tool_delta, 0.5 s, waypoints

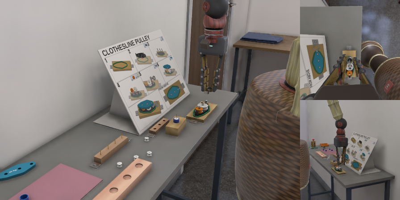R 220 395 1068, 1 100 -2, 88 -1 -47, 23. Camera 1264, 0 39 92, 100 0 0

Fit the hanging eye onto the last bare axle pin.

R506497524501501501494
